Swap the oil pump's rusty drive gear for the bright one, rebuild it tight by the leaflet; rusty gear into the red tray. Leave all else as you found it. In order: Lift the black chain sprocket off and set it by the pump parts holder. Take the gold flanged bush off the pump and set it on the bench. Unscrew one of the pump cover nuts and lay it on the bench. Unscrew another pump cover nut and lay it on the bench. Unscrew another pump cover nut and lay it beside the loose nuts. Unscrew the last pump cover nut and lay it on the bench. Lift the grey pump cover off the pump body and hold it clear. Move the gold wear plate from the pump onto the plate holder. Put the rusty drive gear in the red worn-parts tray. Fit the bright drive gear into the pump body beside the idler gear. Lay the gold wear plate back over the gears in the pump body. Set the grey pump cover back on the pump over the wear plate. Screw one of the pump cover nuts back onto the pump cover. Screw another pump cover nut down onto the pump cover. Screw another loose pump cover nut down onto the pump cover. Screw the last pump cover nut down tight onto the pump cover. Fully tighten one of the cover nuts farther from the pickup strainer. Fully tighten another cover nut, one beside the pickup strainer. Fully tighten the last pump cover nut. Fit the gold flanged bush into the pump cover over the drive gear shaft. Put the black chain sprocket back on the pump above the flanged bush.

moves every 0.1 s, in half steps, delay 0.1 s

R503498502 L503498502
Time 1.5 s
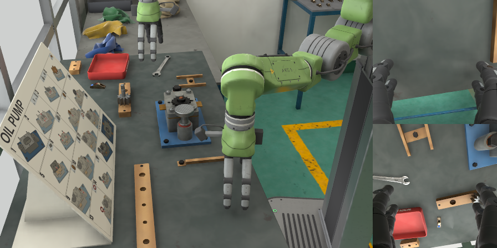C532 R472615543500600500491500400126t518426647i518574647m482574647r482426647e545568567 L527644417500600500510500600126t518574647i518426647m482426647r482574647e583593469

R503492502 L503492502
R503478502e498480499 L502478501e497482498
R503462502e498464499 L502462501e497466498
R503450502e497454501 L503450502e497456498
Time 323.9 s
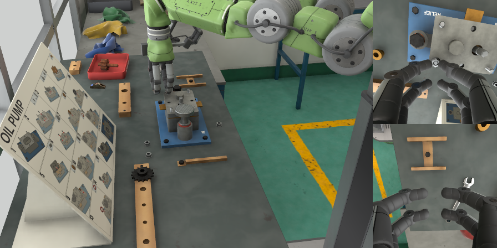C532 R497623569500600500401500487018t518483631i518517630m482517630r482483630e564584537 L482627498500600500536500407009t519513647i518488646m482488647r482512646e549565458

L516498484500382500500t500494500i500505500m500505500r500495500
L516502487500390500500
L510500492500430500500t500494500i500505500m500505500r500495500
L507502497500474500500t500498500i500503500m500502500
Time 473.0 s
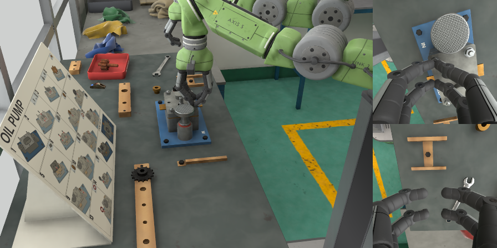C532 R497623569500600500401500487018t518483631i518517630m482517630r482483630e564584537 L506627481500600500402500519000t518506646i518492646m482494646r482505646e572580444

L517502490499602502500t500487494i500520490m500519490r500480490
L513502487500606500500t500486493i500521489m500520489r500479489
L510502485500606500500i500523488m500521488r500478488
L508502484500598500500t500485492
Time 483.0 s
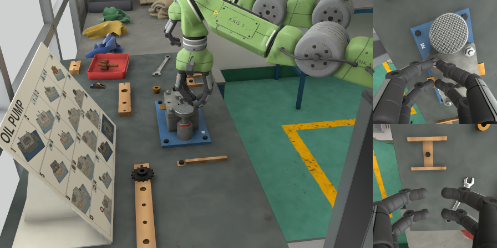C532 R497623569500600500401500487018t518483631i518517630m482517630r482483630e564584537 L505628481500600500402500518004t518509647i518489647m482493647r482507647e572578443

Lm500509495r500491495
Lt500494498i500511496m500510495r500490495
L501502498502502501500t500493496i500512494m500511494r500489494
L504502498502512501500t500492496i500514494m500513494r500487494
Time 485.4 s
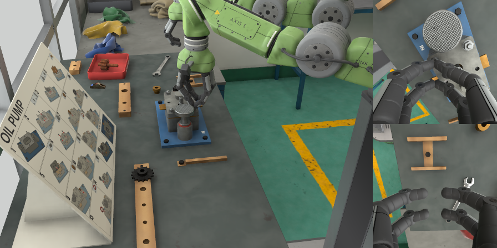C532 R497623569500600500401500487018t518483631i518517630m482517630r482483630e564584537 L507628480500600500415500553000t519505646i518492646m482495645r482505646e574580443

L512502486500606500500
L510502485500600500500t500480488i500531481m500528482r500472482
L505502489501562498500t500486492i500524487m500521488r500479488
L502500497501514498500t500497497i500509495m500506496r500494496
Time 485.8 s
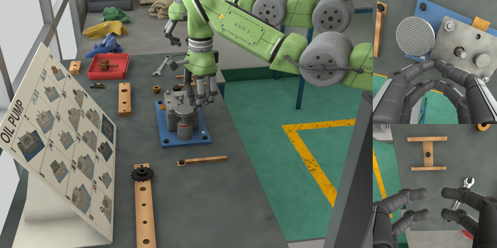C532 R497623569500600500401500487018t518483631i518517630m482517630r482483630e564584537 L509628478499600500469500595000t519506646i518492646m482495645r482505646e575584441

L499500504500462500500t500505501i500497500m500494501r500506501
L496500509500422500500t500507501i500495500m500493501r500507501
L492500512500402500500
L492500509500398500500t500499501i500498501m500502501r500498501
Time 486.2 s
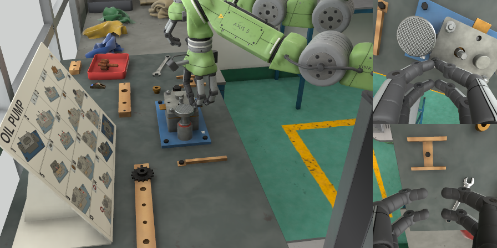C532 R497623569500600500401500487018t518483631i518517630m482517630r482483630e564584537 L508628479500600500438500579004t519510646i518490646m482490646r482510646e574581443

L491498506502398501500t500495500i500499500r500495500
L491500503502406501500m500505500
L496500499500442500500t500498499i500501500m500502499r500498499
L501500498500488500500t500492496i500511496m500510495r500489495
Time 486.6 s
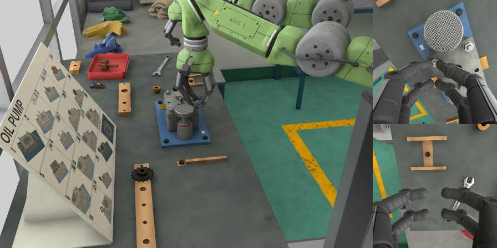C532 R497623569500600500401500487018t518483631i518517630m482517630r482483630e564584537 L506628481500600500402500521004t519508647i518488646m482492647r482507647e572577443

L511502495500542500500t500492496i500513495m500512494r500488494
L514502493500580500500t500492496i500512495m500512494r500488494
L517502490500600500500t500493497i500512495m500513494r500487494
L515502486500604500500t500492496i500513494m500514493r500486493
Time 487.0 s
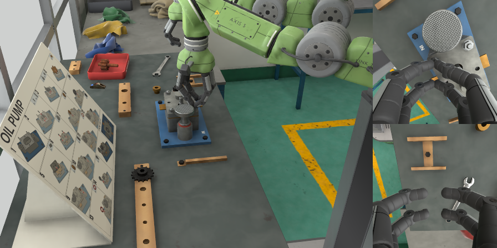C532 R497623569500600500401500487018t518483631i518517630m482517630r482483630e564584537 L507628480500600500415500553000t518505645i518491645m482494646r482505646e574580443

L513502485500604500500t500491496i500514494m500515493r500485493
L508502484500598500500
L505500489500562500500t500494497i500511495m500510495r500490495
L503500495500514500500t500501500i500503499m500501499r500499499
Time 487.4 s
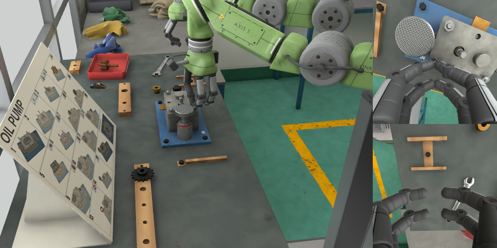C532 R497623569500600500401500487018t518483631i518517630m482517630r482483630e564584537 L509628478500600500464500593000t518505645i518491646m482494646r482505646e575583441

L499500504500460500500t500506501i500497501m500495501r500506501
L496498509501420498500t500507501i500496501m500494501r500507501
L493498510501402498500t500507502i500496501
L490498510500398500500t500499501i500501501m500503500r500497500
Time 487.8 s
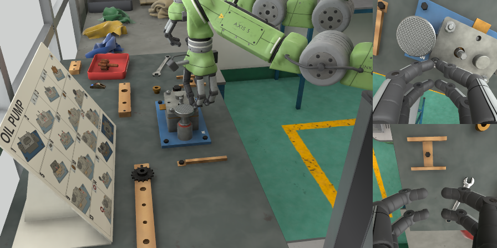C532 R497623569500600500401500487018t518483631i518517630m482517630r482483630e564584537 L508628479500600500438500579005t518511646i518490646m482490646r482510647e574580442

L490500508500398500500t500496500i500504500
L489500505502404501500t500494500i500500501
L494502501502440501500t500499500i500502500
L498502499500478500500t500492497i500511496m500510496r500490496
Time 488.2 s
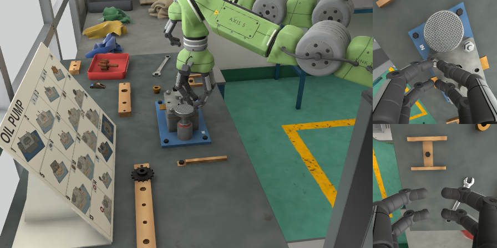C532 R497623569500600500401500487018t518483631i518517630m482517630r482483630e564584537 L506628481500600500402500520003t518509647i518490647m482493647r482507647e572576443

Lm500509496r500491496
L504502498m500509496r500491496
Lt500494497i500511495m500510495r500490495
L502502497500504500500i500512495m500511495r500489495
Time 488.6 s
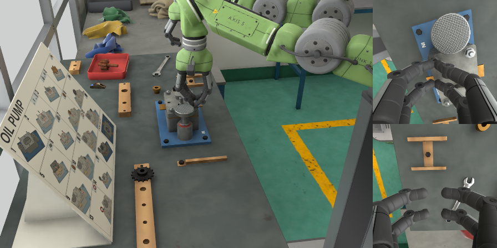C532 R497623569500600500401500487018t518483631i518517630m482517630r482483630e564584537 L506628481500600500401500516000t518506646i518492647m482494646r482506646e572576443

L504502498500512500500t500492496i500514494m500512494r500487494
L509502494500546500500i500515493m500513493r500486493
L514502493500582500500t500491496i500516493m500515493r500485493
L515502488500602500500t500490495i500517491m500516492r500484492
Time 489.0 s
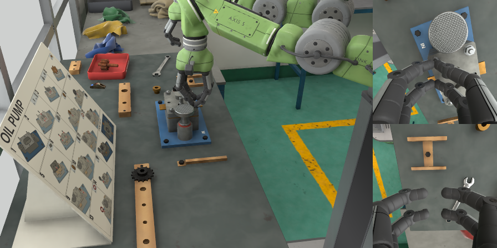C532 R497623569500600500401500487018t518483631i518517630m482517630r482483630e564584537 L506628481500600500407500537000t518505646i518492646m482494646r482505646e573578443

L515502486502606501500t500489495i500519491m500517492r500483491
L511502483500606500500t500488494i500520490m500518491r500482490
L508502484500598500500
L505502489500562500500t500492495i500515492m500513493r500487493
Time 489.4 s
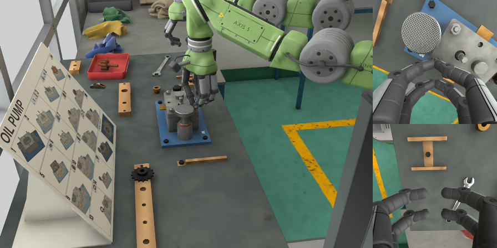C532 R497623569500600500401500487018t518483631i518517630m482517630r482483630e564584537 L509628478500600500457500590000t518505646i518492647m482495646r482505646e575583442

L502500497500514500500t500500499i500504497m500502498r500498498
L498500503500462500500t500506501i500497500m500494501r500506501
L496500509500422500500t500507501i500495500m500494501r500506501
L495498511500402500500t500507502i500495501m500495501
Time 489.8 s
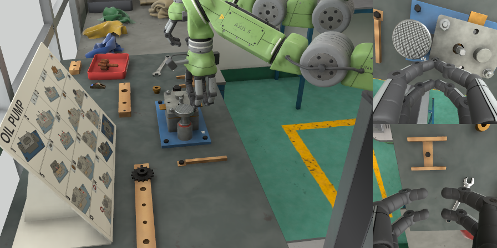C532 R497623569500600500401500487018t518483631i518517630m482517630r482483630e564584537 L509628478500600500461500592000t518507645i518492646m482493646r482507646e575582442

L492498509500398500500t500499501i500501501m500502501r500498501
L488500507502398501500t500495500i500504500m500505500r500495500
L489500505502406501500t500494500i500505500
L496502499500442500500t500498499i500502499m500502499r500498499
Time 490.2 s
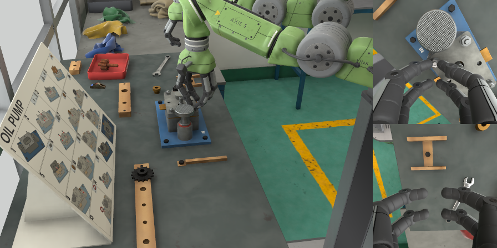C532 R497623569500600500401500487018t518483631i518517630m482517630r482483630e564584537 L506628481500600500409500542005t518510647i518489647m482491647r482509647e573578443

L501502498500488500500t500492496i500511495m500510495r500489495
L508502496500542500500t500492496i500513495m500512495r500488495
L514502493500582500500t500492497i500513495m500513495r500487495
L517502490500600500500t500492497i500514494m500513494r500487494
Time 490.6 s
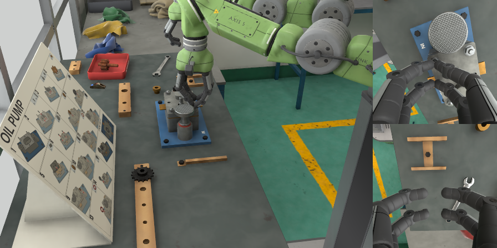C532 R497623569500600500401500487018t518483631i518517630m482517630r482483630e564584537 L506628481500600500407500537000t518505646i518492646m482494646r482506646e573578443

L513502487500606500500t500491496i500515493m500515493r500485493
L513502485501606498500t500490495i500516492m500516492r500484492
L510502485500598500500i500517492
L505502489500562500500t500494496i500512494m500511494r500489494
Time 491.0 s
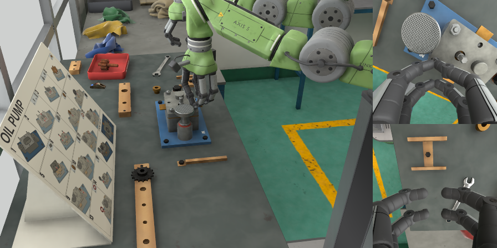C532 R497623569500600500401500487018t518483631i518517630m482517630r482483630e564584537 L509628478500600500457500590000t518505646i518492646m482494646r482505646e575582441

L503502495500514500500t500501499i500503498m500501498r500499498
L499500504501462498500t500506501i500497500m500494500r500506500
L496500509501422498500t500506501i500495500r500506500
L492500512500402500500t500507502i500495501m500495501r500505501
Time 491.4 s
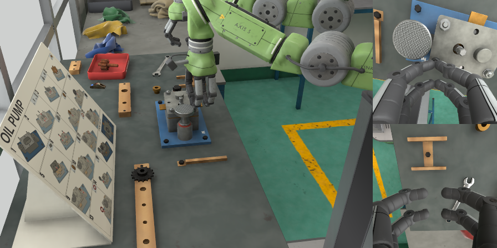C532 R497623569500600500401500487018t518483631i518517630m482517630r482483630e564584537 L509628478500600500461500592000t518507645i518492646m482493646r482507646e575582441

L492500509500398500500t500499501i500501501m500502501r500498501
L491498506500398500500t500495500i500503501
L491500503500404500500i500499500m500505500r500495500
L494500501500442500500t500498499i500501499
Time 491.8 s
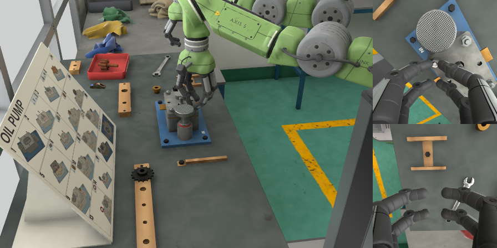C532 R497623569500600500401500487018t518483631i518517630m482517630r482483630e564584537 L506628481500600500406500534004t518509647i518490647m482491647r482508647e573576443

L501500498502488501500t500494497i500509496m500508496r500491496
L509502497502542501500t500493497i500511496m500509496r500491496
L514500493500582500500m500509496r500491496
L517502490500600500500t500495498i500511496m500510495r500490495
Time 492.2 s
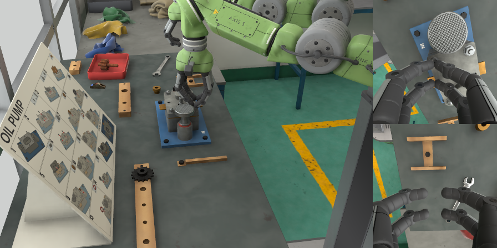C532 R497623569500600500401500487018t518483631i518517630m482517630r482483630e564584537 L506628481500600500405500530000t518505645i518491646m482494646r482506646e573577443

L513502487500604500500t500494498i500512496m500511495r500489495
L512502486500604500500t500493497i500513495m500512494r500488494
L510502485500596500500i500513494r500487494
L507502490500560500500t500496498i500509496m500508496r500492496
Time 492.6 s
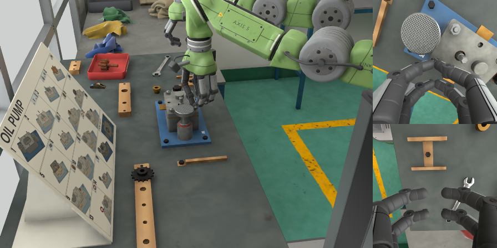C532 R497623569500600500401500487018t518483631i518517630m482517630r482483630e564584537 L509628479500600500449500586000t518506646i518492646m482494646r482506646e575581442

L502502497500514500500t500502500i500502499m500500499r500500499
L499500504500460500500t500506501i500497501m500494501r500506501
L496500509501420498500t500507501i500496501
L492500512501402498500t500506501i500495501
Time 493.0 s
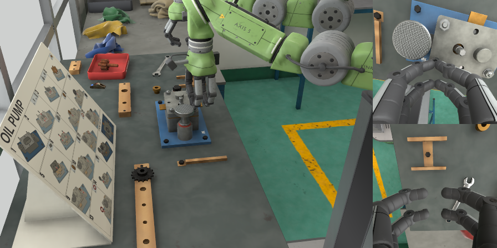C532 R497623569500600500401500487018t518483631i518517630m482517630r482483630e564584537 L509628479500600500454500589001t518509646i518491646m482492646r482508646e575581442

L492500509500398500500t500498500i500502500m500502500r500497500
L490500508502396501500t500495500i500505500m500505500r500495500
L489500505502404501500i500501500
L494502501500440500500t500501500i500499500m500505500r500496500
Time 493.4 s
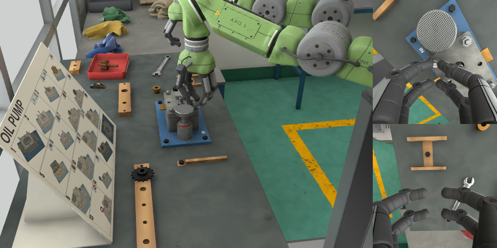C532 R497623569500600500401500487018t518483631i518517630m482517630r482483630e564584537 L506628481500600500409500542004t518510647i518490647m482491647r482508647e573577443

L500502500500478500500t500495498i500508497m500507497r500492497
Lt500493497i500511496m500509495r500490495
Lt500492497i500512496m500510495r500489495
Li500512495m500510495r500489494
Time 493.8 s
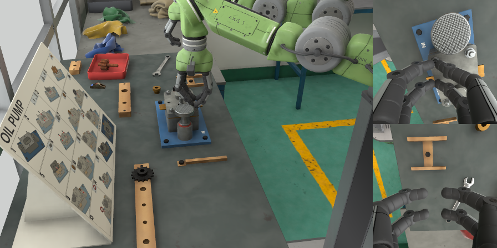C532 R497623569500600500401500487018t518483631i518517630m482517630r482483630e564584537 L506628481500600500401500516000t518506646i518492646m482494646r482505646e572575443

L502502497500504500500t500493497i500513495m500511495r500488495
L502502497500512500500t500492497i500514494m500513494r500487494
L508502496500546500500t500491496i500515493m500514493r500486493
L513502492502582501500t500490495i500516492m500515492r500485492
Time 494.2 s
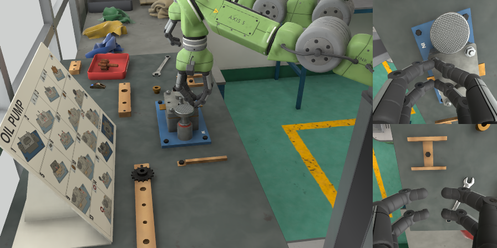C532 R497623569500600500401500487018t518483631i518517630m482517630r482483630e564584537 L506628481500600500403500523000t518506646i518492647m482494646r482505646e572575443

L515504488502602501500t500490495i500518491m500516492r500483491
L513504487500606500500t500489494i500519490m500518491r500482490
L510504485500606500500t500488494i500520490r500481490
L508504484500598500500i500521489m500519490
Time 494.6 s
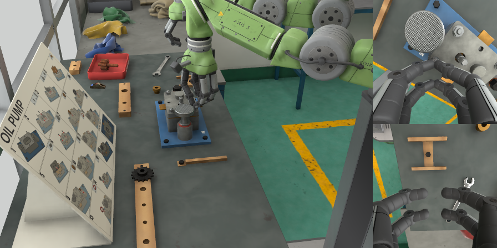C532 R497623569500600500401500487018t518483631i518517630m482517630r482483630e564584537 L509628479500600500441500581000t518505646i518492647m482494646r482505646e575579442

L505502489500562500500t500492496i500515492m500513493r500487493
L502502497500516500500t500500499i500505497m500502498r500498498
L498500503501462498500t500506501i500497500m500495501r500506501
L496500509501420498500t500507501i500496500m500494501r500507501
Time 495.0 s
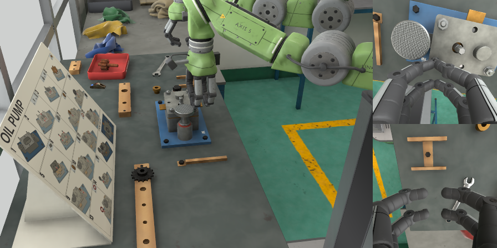C532 R497623569500600500401500487018t518483631i518517630m482517630r482483630e564584537 L509628478500600500461500592000t518506645i518492646m482493646r482506646e575581441

L493500510500402500500t500507502i500495501
L492500509500398500500t500499501i500501501m500502501r500497500
L490500508500398500500t500495500i500504501m500505500
L489498505502406501500t500499500i500499500r500494500
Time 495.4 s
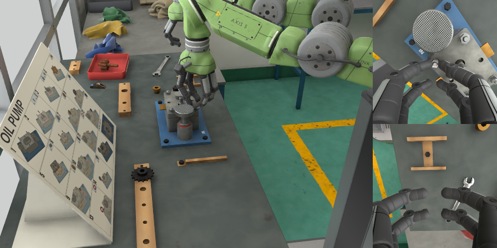C532 R497623569500600500401500487018t518483631i518517630m482517630r482483630e564584537 L506628481500600500409500542005t518510647i518489647m482491647r482508647e573577443

L494500501502442501500t500498499i500503499m500502499r500498499
L501502498500488500500t500492496i500512495m500510495r500490495
L508502496500542500500t500492497i500511496m500509496r500491496
L514502493500582500500
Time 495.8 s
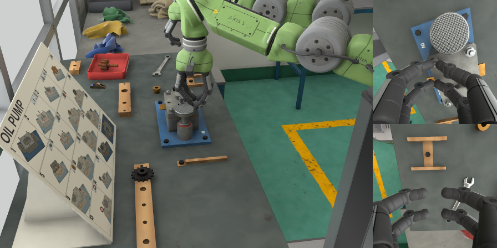C532 R497623569500600500401500487018t518483631i518517630m482517630r482483630e564584537 L506628481500600500403500523000t518506645i518492646m482493646r482506646e573575443

L517502490500600500500t500496498i500510496m500509496r500491496
L513502487500604500500t500494498i500511496m500510496r500490496
L513502485500604500500i500512495m500512495r500489495
L510502485500598500500t500493497i500513494
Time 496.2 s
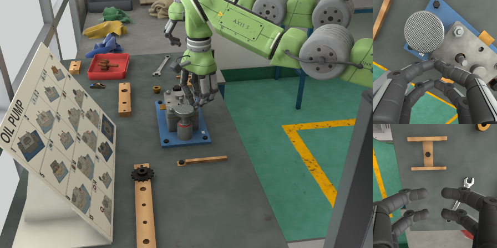C532 R497623569500600500401500487018t518483631i518517630m482517630r482483630e564584537 L509628479500600500449500586000t518506646i518492647m482494646r482505646e575580442

L505502489500562500500t500496498i500509496m500508496r500493496
L503502495500514500500t500502500i500502499m500500499r500501499
L499500504501462498500t500506501i500497500m500495500r500506500
L496500509501422498500t500507501i500496500m500494500
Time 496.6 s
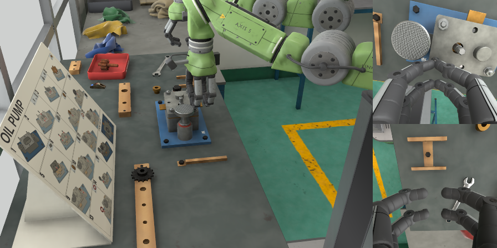C532 R497623569500600500401500487018t518483631i518517630m482517630r482483630e564584537 L509628478500600500467500595000t518506645i518492646m482493646r482507646e576582441

L493500510500402500500t500507501i500496500m500495501r500505501
L493500510500398500500t500498501i500502501m500502501r500498501
L490500508500398500500
L489500505502404501500t500495500i500499500m500505500r500495500
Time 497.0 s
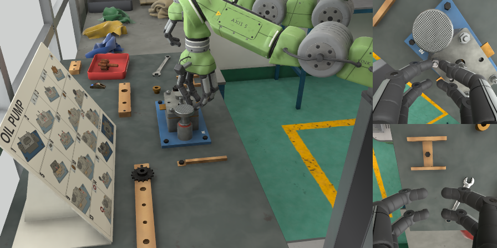C532 R497623569500600500401500487018t518483631i518517630m482517630r482483630e564584537 L507629480500600500414500551006t518512647i518489647m482490647r482510647e574578442

L494502501502442501500t500498499i500502499
L501502498500488500500t500492496i500512495m500510495r500490495
L509500494500542500500i500511496m500509496r500491496
L514500493500582500500
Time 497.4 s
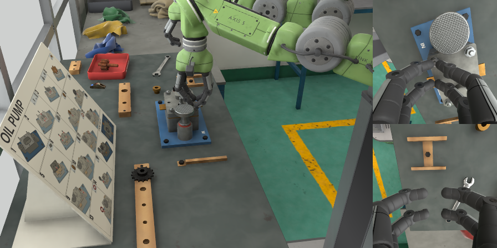C532 R497623569500600500401500487018t518483631i518517630m482517630r482483630e564584537 L506628481500600500405500530000t518506645i518492646m482494646r482506646e573576443

L515502488500600500500i500510496m500508496r500492496
L515502486500604500500t500495498i500512496m500510496r500490496
L513502485500606500500t500494498i500513495m500511495r500489495
L510502485500598500500t500493497i500513494
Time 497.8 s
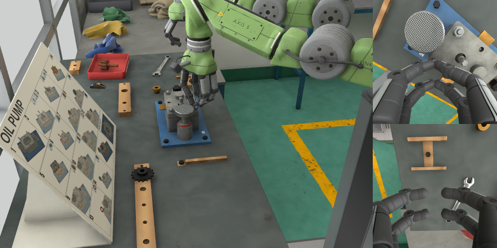C532 R497623569500600500401500487018t518483631i518517630m482517630r482483630e564584537 L508628479500600500441500581000t518506645i518492646m482494646r482506646e575579442

L505502489500560500500t500496498i500509495m500507496r500493496
L502502497501514498500t500502500i500501498m500500499r500501499
L499500504501462498500t500506501i500496500m500494501r500506501
L496500509500422500500t500507501r500506501
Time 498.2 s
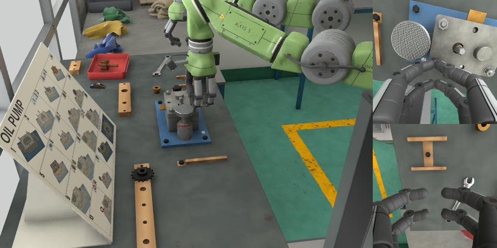C532 R497623569500600500401500487018t518483631i518517630m482517630r482483630e564584537 L509628478500600500461500592000t518507645i518491646m482493646r482508646e575581441

L493500510500402500500t500506502i500496501
L492498509500398500500t500499501i500501501m500502501r500498501
L490500508500398500500t500496500i500504500m500505500r500495500
L489500505502404501500t500494500i500499500m500506500
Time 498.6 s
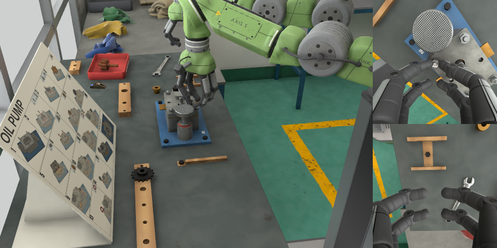C532 R497623569500600500401500487018t518483631i518517630m482517630r482483630e564584537 L507628480500600500414500551007t518511647i518489647m482490647r482511647e574577442

L494500501502440501500i500499500m500505500r500495500
L498502499500478500500t500493497i500511496m500510496r500490496
L504502498500496500500i500511496
Lt500493497i500512496m500510495
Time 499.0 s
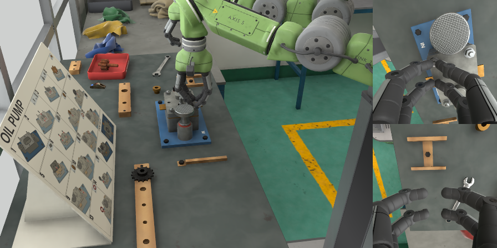C532 R497623569500600500401500487018t518483631i518517630m482517630r482483630e564584537 L505628481500600500401500516000t518506646i518491646m482494647r482506647e572575443

Lt500495498i500511496m500510495r500490495
Lt500493498i500512496m500511495r500489495
L501502498500504500500t500492497i500513495m500513494r500487494
L504502498500512500500t500492496i500514493m500514493r500486493
L511504495500546500500t500491495i500516492m500515492r500485492
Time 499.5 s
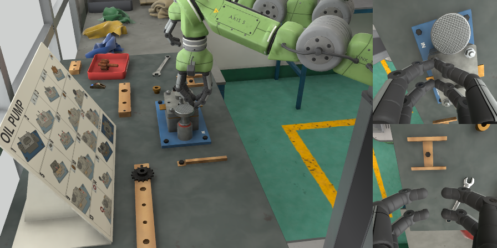C532 R497623569500600500401500487018t518483631i518517630m482517630r482483630e564584537 L505628481500600500402500517000t518505646i518492647m482495647r482506647e573575443

L514504493500582500500i500517492m500516492r500484492
L515504488500600500500t500490495i500518491m500517491r500483491
L515502486501604498500t500489494i500520490m500519490r500482490
L513502485501606498500t500488494i500521489m500520489r500480489
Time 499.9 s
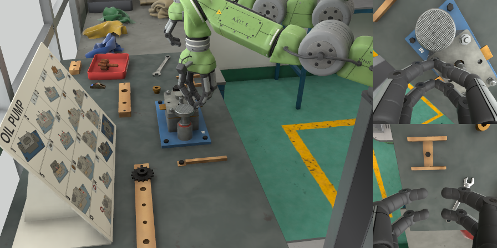C532 R497623569500600500401500487018t518483631i518517630m482517630r482483630e564584537 L508628480500600500427500568000t519505646i518492647m482495647r482506646e575579442

L508504484500598500500
L505502489500560500500t500492496i500515492m500514492r500486493
L503502495500516500500t500500499i500505497m500502497r500498498
L498502503500462500500t500506501i500497500m500494500r500506500
